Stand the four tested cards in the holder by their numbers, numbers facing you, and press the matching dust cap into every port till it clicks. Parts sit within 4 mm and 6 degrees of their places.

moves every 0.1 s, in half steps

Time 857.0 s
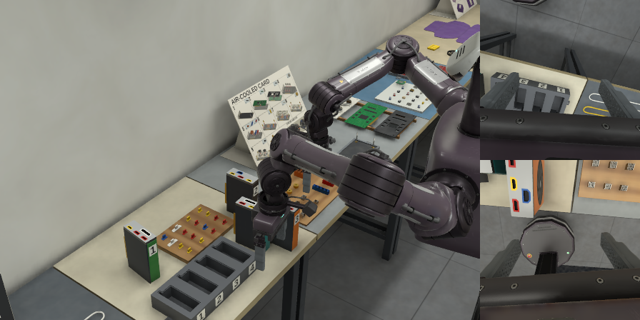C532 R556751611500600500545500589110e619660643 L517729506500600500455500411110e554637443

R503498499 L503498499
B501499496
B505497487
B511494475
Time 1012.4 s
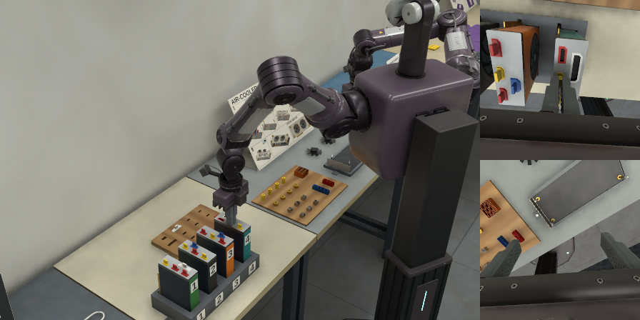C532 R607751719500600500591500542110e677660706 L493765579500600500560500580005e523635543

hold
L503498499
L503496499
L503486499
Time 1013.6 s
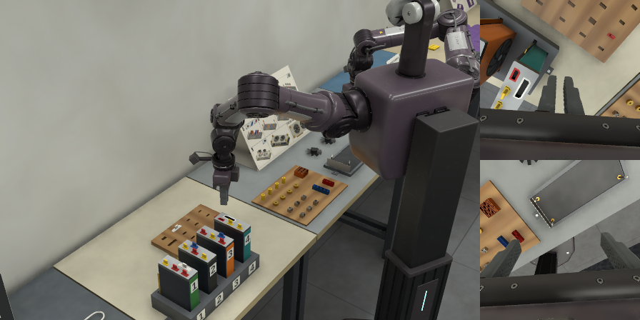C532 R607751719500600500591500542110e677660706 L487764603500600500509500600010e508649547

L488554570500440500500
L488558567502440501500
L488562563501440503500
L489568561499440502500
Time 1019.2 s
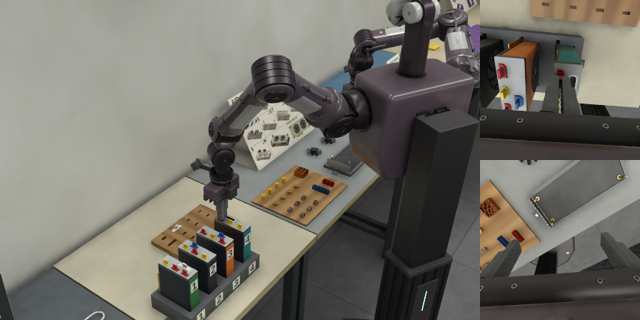C532 R608751719500600500591500542110e677660706 L486764584500600500560500580003e518636546

L503516499
L503518499
L504516498
hold
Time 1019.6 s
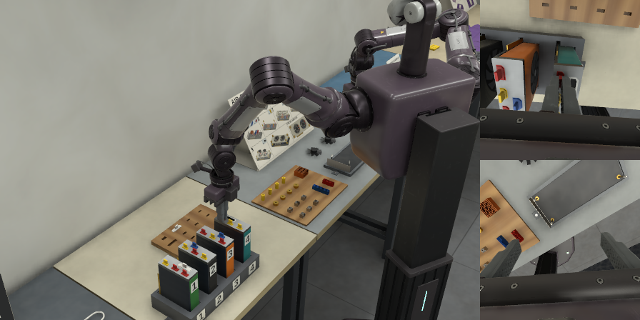C532 R608751719500600500591500542110e677660706 L486765584499600500560500580003e517637547

hold
hold
L504508498
L504500498499500497510
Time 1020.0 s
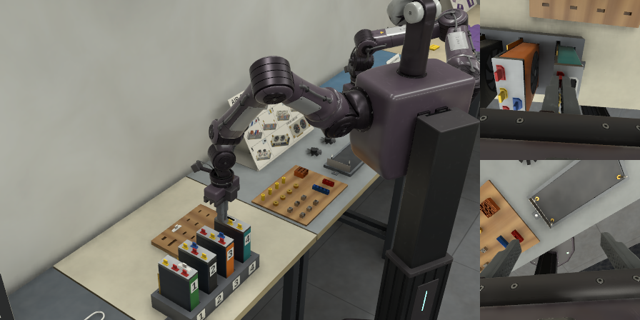C532 R608751720500600500591500542110e677660706 L486765584499600500560500580003e517637547

L504498498499500497507
L504498498500500500500
hold
L504494500
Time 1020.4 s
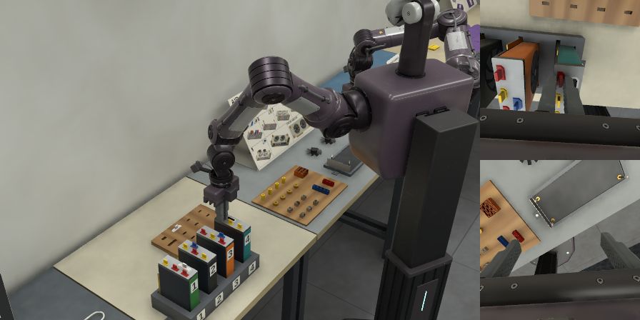C532 R607751719500600500591500542110e677660706 L486765584500600500560500580010e517637547

L503486499
L498478503500498500500
L481474519500486500500
L462478536500470500500
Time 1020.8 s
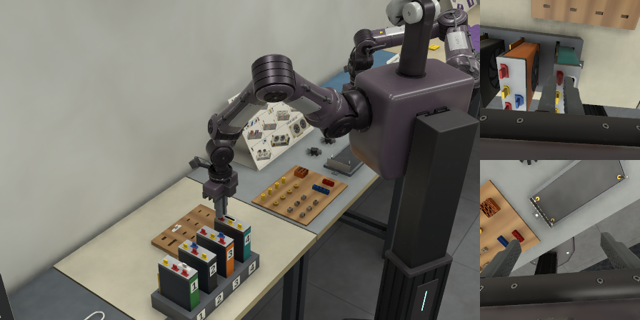C532 R608751719500600500591500542110e677660706 L485761586500600500556500583010e518636547

L449496549500456500500
L443514556500446500500
L443530556500442500500
L446538551499440502500
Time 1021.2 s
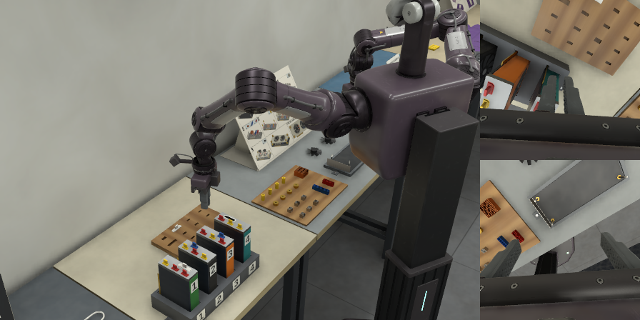C532 R607751719500600500591500542110e677660706 L472764598501600500521500598010e507647550

L451546547499440502500
L453550547501440503500
L457556544502440501500
L456558541500440500500
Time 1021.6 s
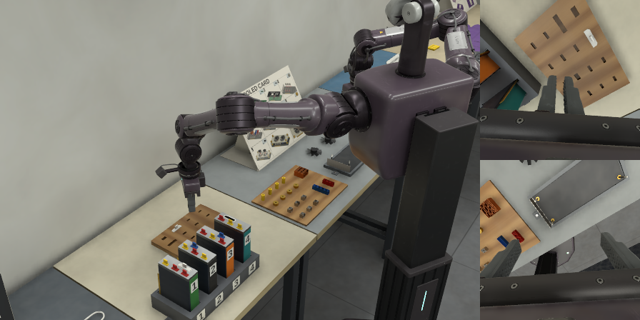C532 R608751719500600500591500542110e677660705 L461775608500600500475500597010e496666555

L457562540499440502500
L460562539499442502500
L468560534499444502500
L474554528499448502500
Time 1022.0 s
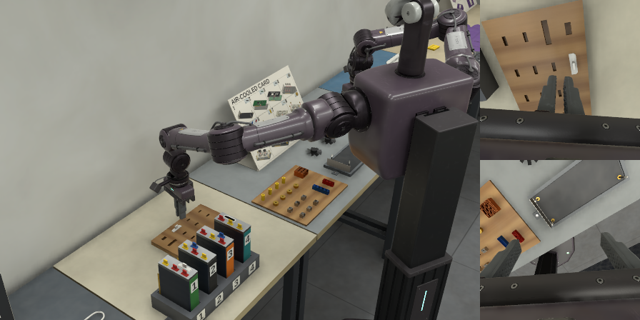C532 R607751719500600500591500542110e677660705 L451789617501600500435501576010e492690563

L481544519501460503500
L490534513501474503500
L496522507
L499512502500498500500
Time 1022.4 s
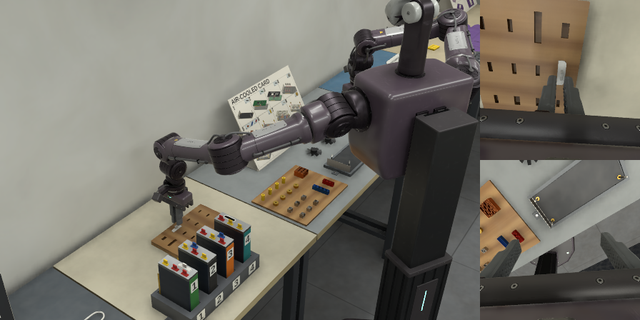C532 R608751719500600500591500542110e677660705 L448798620500600500420500560010e493700569

hold
hold
hold
L504510498
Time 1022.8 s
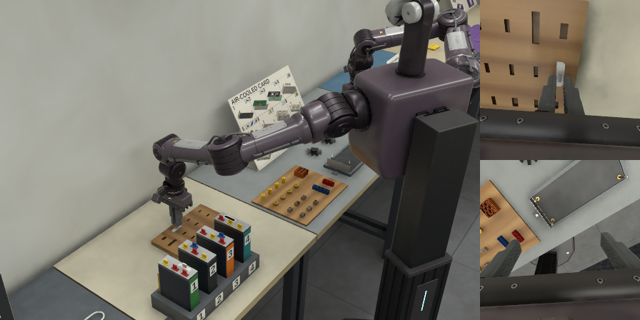C532 R608751719500600500591500542110e677660705 L447799620500600500420500560010e493701569

L504520498
L503518499
L501508498499498502490
L503502499
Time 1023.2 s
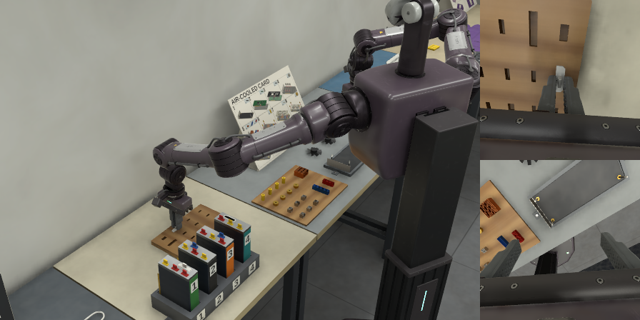C532 R607751719500600500591500542110e677660705 L447802620500600499420500560010e493703570

L504500498502500501500
L504498498
L504496498
L503486499
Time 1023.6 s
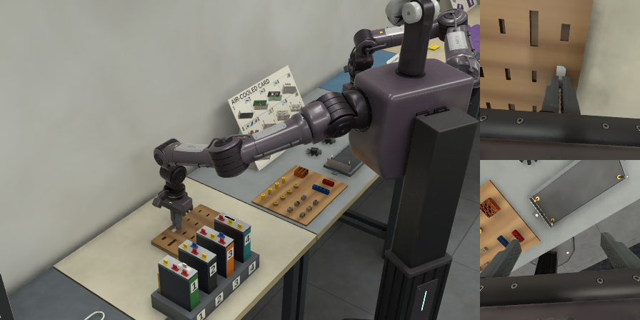C532 R608751719500600500591500542110e677660705 L448802620500600500420500560003e493703570

L504470498500502500500
L512452491500514500500
L525436482500530500500
L534426471500544500500
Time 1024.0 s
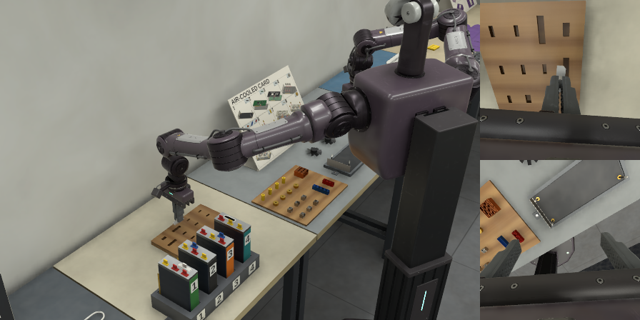C532 R607751719500600500591500542110e677660705 L451791618499600500430500572003e492695565

L541420466500554500500
L549422462500558500500
L553426459500560500500e519394472
L556432457499560497500
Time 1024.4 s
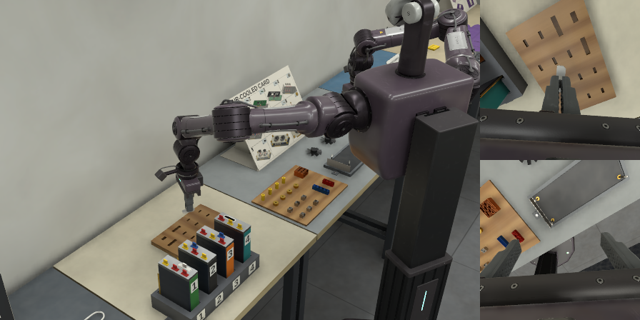C532 R608751719500600500591500542110e677660705 L461775610499600500469500595003e495670557

L560438455501560498500
L565444450501560498500
L569450448500560500500
L570458446500560500500
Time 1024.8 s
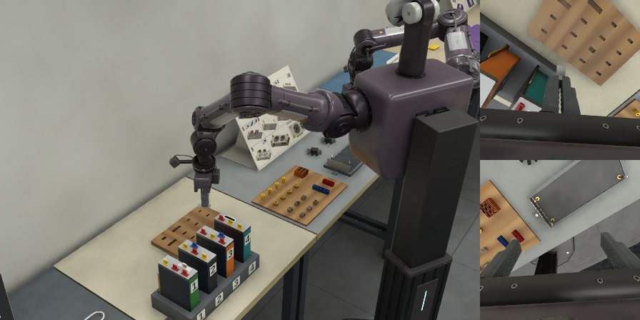C532 R608751719500600500591500542110e677660705 L475763599499600500515500599003e506648551

L572468443501558498500
L567480447501556498500
L561492453500552500500
L549502462498540499500
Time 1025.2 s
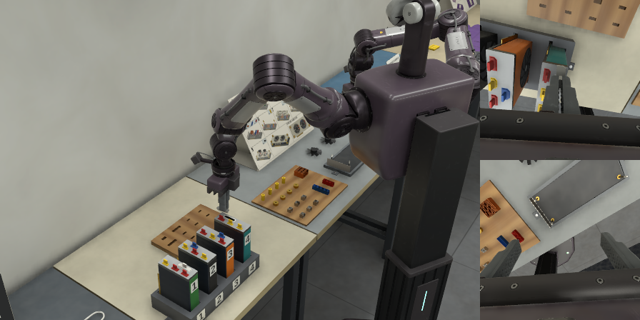C532 R608751719500600500591500542110e677660705 L489760588500600500553500585003e519635547

L535510472498526499500
L522512483500514500500
L510510492
hold
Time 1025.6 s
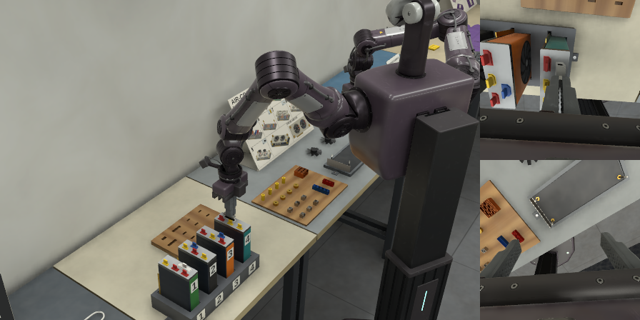C532 R607751719500600500591500542110e677660706 L493763585500600500560500580003e521634547

hold
hold
L504502498
L504506498
L503508499
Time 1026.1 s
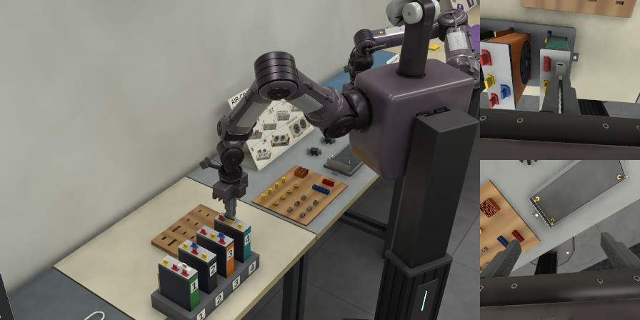C532 R608751719500600500591500542110e677660705 L493763585500600500560500580003e520634547

L503510499
L504516498
L504520498
L504518498
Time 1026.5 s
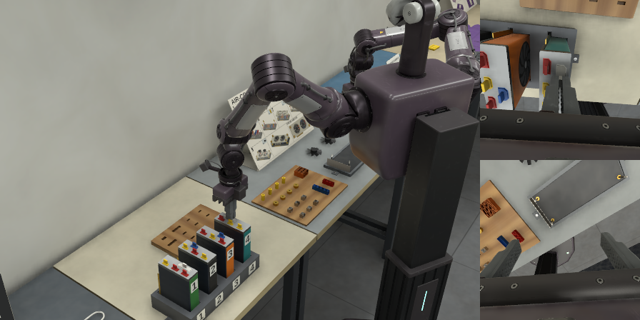C532 R608751719500600500591500542110e677660706 L493765585499600500560500580003e518635547

hold
hold
hold
L504508498
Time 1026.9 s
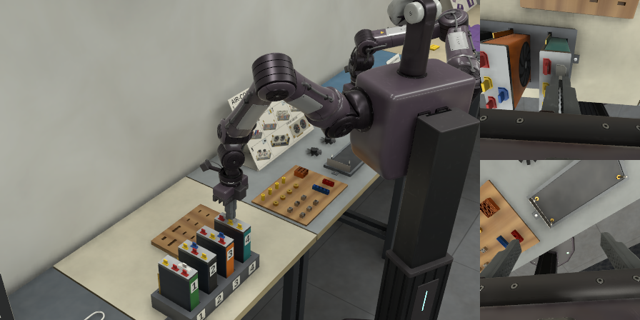C532 R608751720500600500591500542110e677660706 L493765585499600500560500580003e518636547

L504500498499500497510
L504498498499500497507
L504498498500500500500
hold
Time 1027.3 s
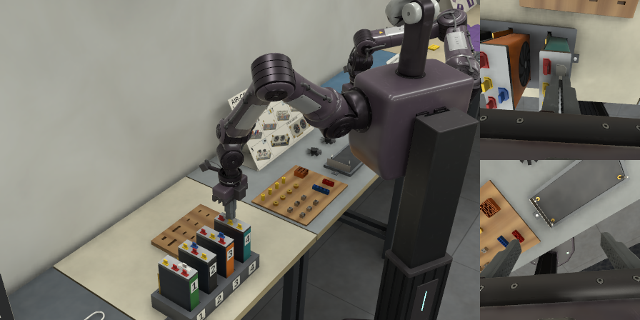C532 R607751719500600500591500542110e677660705 L493765585500600500560500580003e519635547

hold
hold
L501496498
L503488499
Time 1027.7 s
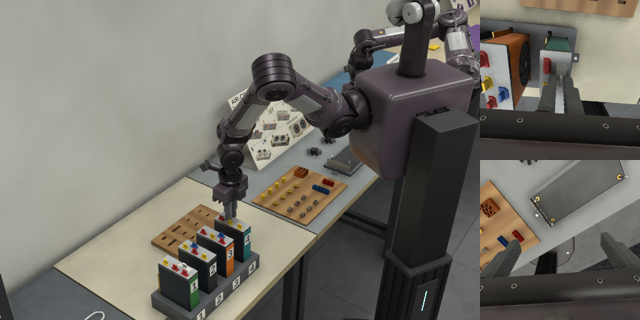C532 R607751719500600500591500542110e677660705 L493765585500600500560500580010e519635547

L499476497
L486460492
L469450481500500500540
L454446472e527486490
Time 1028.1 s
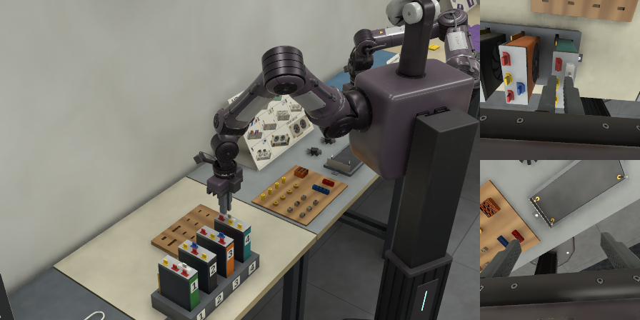C532 R608751719500600500591500542110e677660706 L488756582500600500560500580010e524631547

L444446469e521502477
L444454469e511512478
L449462469e502518480
L459470475e496512491
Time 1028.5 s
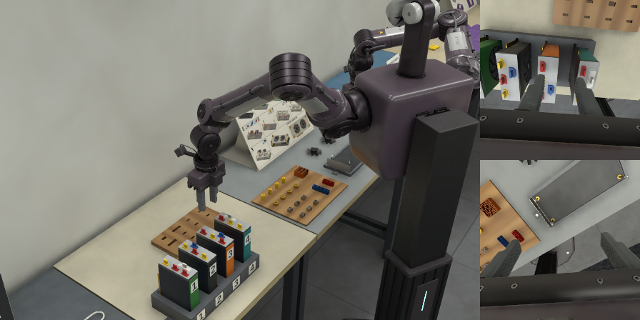C532 R607751719500600500591500542110e677660705 L475746576500600500560500580048e528633542

L469478481
L481486489
L492492493
L498496496
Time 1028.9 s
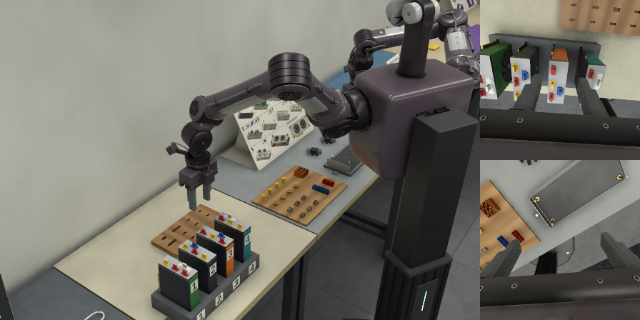C532 R608751720500600500591500542110e677660705 L471744574500600500560500580050e528633542

hold
hold
hold
hold
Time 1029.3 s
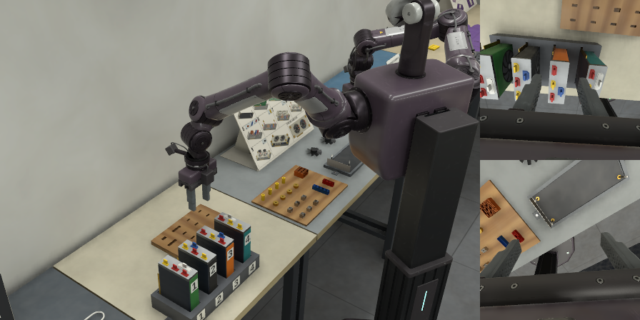C532 R608751719500600500591500542110e677660705 L471744573500600500560500580050e527633542

hold
hold
hold
hold
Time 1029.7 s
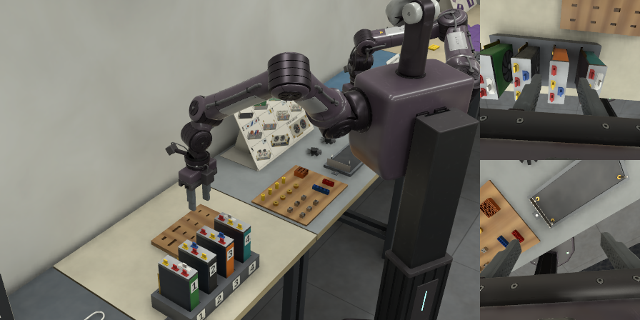C532 R608751719500600500591500542110e677660705 L471744574500600500560500580050e527633542

done
